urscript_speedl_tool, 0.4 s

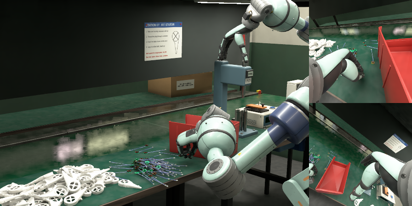R 295 169 1652, 0 100 0, -68 0 73, 96, tips 15 -12 123, 21 106 124, 4 106 125, -13 107 122. L 124 513 1540, 6 92 38, 99 0 -15, 0, tips 15 -39 123, 17 -55 125, 6 -44 65, -10 -42 58. Camera 539, 0 20 98, 100 0 0

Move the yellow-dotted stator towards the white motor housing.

speedl(in_tool([0.000, 0.000, 0.000, 0.00, 0.00, 0.00]), a=5) # right
rq_move(0) # right
set_thumb([0.000, 0.000, 0.000]) # right
set_index([0.000, 0.000, 0.000]) # right
set_middle([0.000, 0.000, 0.000]) # right
set_ring([0.000, 0.000, 0.000]) # right
speedl(in_tool([0.033, -0.016, -0.009, -0.26, -0.02, 0.61]), a=5) # left
rq_move(230) # left
set_thumb([0.000, 0.011, 0.002]) # left
set_index([-0.002, -0.011, 0.000]) # left
set_middle([0.000, 0.001, 0.015]) # left
set_ring([0.000, 0.001, 0.011]) # left
